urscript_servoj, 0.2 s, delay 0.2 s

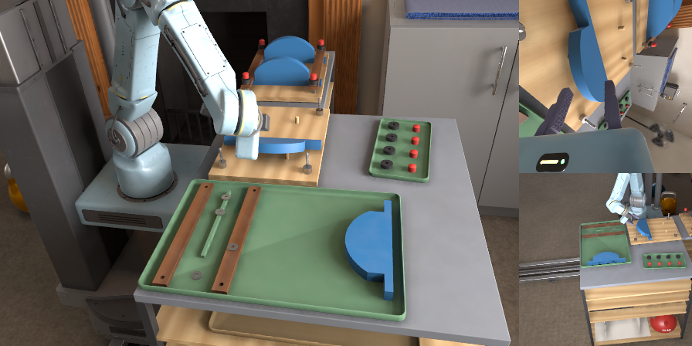R joints 22 15 -12 120 12 102 -87, 397 -61 113, -1 79 -62, 0 62 79, 50. Torso joints 240. Base. Camera 638 -971 654, -21 79 -58, 98 21 -6
servoj([0.3792, 0.2692, -0.2141, 2.0882, 0.2044, 1.7788, -1.5162])
rq_move(77)
set_torso([0.240])
set_base([0.000, 0.000, 0.0000])

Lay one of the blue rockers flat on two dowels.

servoj([0.3747, 0.2905, -0.2088, 2.1059, 0.2277, 1.7489, -1.5302])
